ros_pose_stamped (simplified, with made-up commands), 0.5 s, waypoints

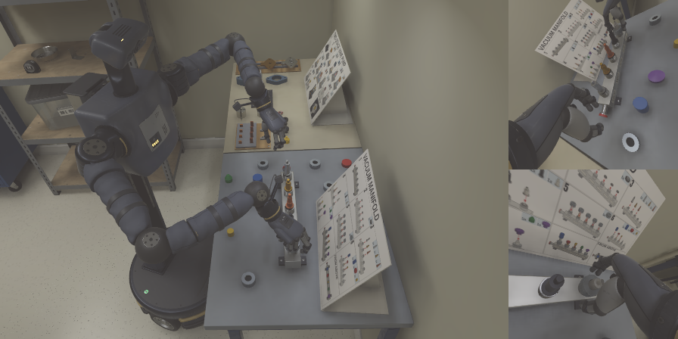R 645 -148 87, 0 0 -100, 99 -15 0, 62, tips 15 8 124, 24 85 125, 6 85 125, -10 41 66, -22 40 59. L 458 219 154, 0 0 -100, -87 49 0, 32, tips 15 -23 124, 24 -70 126, 7 -70 125, -10 -40 66, -22 -39 60. Base. Camera 833 -791 1062, -30 65 -69, 93 35 -7
right_pose: {position: {x: 0.6447, y: -0.1475, z: 0.0873}, orientation: {x: 0.759, y: 0.651, z: 0.001, w: 0.000}}
right_gripper: {position: 0.0618}
right_thumb: {thumb_x: 0.0151, thumb_y: 0.0082, thumb_z: 0.1243}
right_index: {index_x: 0.0239, index_y: 0.0851, index_z: 0.1254}
right_middle: {middle_x: 0.0064, middle_y: 0.0850, middle_z: 0.1249}
right_ring: {ring_x: -0.0096, ring_y: 0.0406, ring_z: 0.0655}
right_little: {little_x: -0.0217, little_y: 0.0396, little_z: 0.0590}
left_pose: {position: {x: 0.4581, y: 0.2188, z: 0.1536}, orientation: {x: 0.504, y: -0.864, z: 0.000, w: 0.000}}
left_gripper: {position: 0.0321}
left_thumb: {thumb_x: 0.0150, thumb_y: -0.0231, thumb_z: 0.1243}
left_index: {index_x: 0.0242, index_y: -0.0703, index_z: 0.1256}
left_middle: {middle_x: 0.0068, middle_y: -0.0702, middle_z: 0.1253}
left_ring: {ring_x: -0.0102, ring_y: -0.0399, ring_z: 0.0658}
left_little: {little_x: -0.0215, little_y: -0.0392, little_z: 0.0595}
base: {forward: 0.0000, left: 0.0000, turn_left: 0.000}

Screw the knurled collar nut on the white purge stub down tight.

right_pose: {position: {x: 0.6572, y: -0.1578, z: 0.0893}, orientation: {x: 0.755, y: 0.654, z: 0.041, w: 0.017}}
right_gripper: {position: 0.0692}
right_thumb: {thumb_x: 0.0151, thumb_y: 0.0042, thumb_z: 0.1243}
right_index: {index_x: 0.0239, index_y: 0.0891, index_z: 0.1254}
right_middle: {middle_x: 0.0064, middle_y: 0.0890, middle_z: 0.1249}
right_ring: {ring_x: -0.0096, ring_y: 0.0406, ring_z: 0.0657}
right_little: {little_x: -0.0215, little_y: 0.0392, little_z: 0.0582}
left_pose: {position: {x: 0.4581, y: 0.2194, z: 0.1530}, orientation: {x: 0.504, y: -0.864, z: 0.000, w: 0.000}}
left_gripper: {position: 0.0319}
left_thumb: {thumb_x: 0.0150, thumb_y: -0.0228, thumb_z: 0.1241}
left_index: {index_x: 0.0242, index_y: -0.0703, index_z: 0.1255}
left_middle: {middle_x: 0.0067, middle_y: -0.0712, middle_z: 0.1255}
left_ring: {ring_x: -0.0103, ring_y: -0.0399, ring_z: 0.0657}
left_little: {little_x: -0.0208, little_y: -0.0393, little_z: 0.0590}
base: {forward: -0.0002, left: 0.0000, turn_left: 0.000}
